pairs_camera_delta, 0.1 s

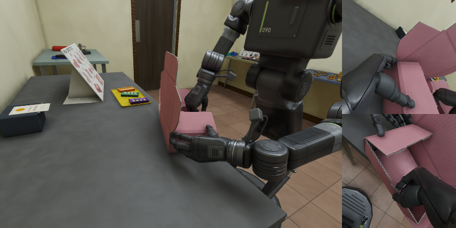R 119 14 701, 20 79 58, -80 48 -37, 0, tips 17 38 125, 20 53 125, 3 46 123, -12 44 120, -28 50 109. L 65 57 536, -28 -25 93, 96 -16 25, 96, tips 20 13 123, 21 -110 122, 4 -113 123, -12 -105 122, -28 -100 105. Base. Camera 1143, 5 -90 -43

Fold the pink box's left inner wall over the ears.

R: position x=-2 y=+1 z=-7 rotation rx=-0.3 ry=+0.1 rz=-0.9 thumb thumb_x=+5 thumb_y=+42 thumb_z=-23 index index_x=-1 index_y=-19 index_z=-9 middle middle_x=+2 middle_y=-5 middle_z=-3 little little_x=+0 little_y=+0 little_z=+0 | L: position x=+1 y=+1 z=+19 rotation rx=+0.9 ry=+1.4 rz=+0.9 grip=-1 thumb thumb_x=-6 thumb_y=-3 thumb_z=+1 index index_x=+4 index_y=+11 index_z=+4 middle middle_x=-1 middle_y=+18 middle_z=+3 ring ring_x=+0 ring_y=+0 ring_z=+0 little little_x=-1 little_y=-3 little_z=-2 | base forward=+0 left=+0 turn_left=+0.0
